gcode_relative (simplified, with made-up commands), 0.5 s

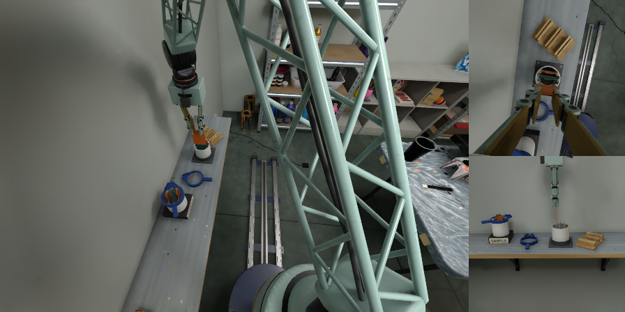R 657 447 223, 0 0 -100, 0 -100 0, 25. Camera 54 216 802, 62 5 -78, 9 -100 0

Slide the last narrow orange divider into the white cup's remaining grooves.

G91 G1 X-0.5 Y-0.1 Z-9.4 A-0.1 B0.0 C-0.7 S14.9
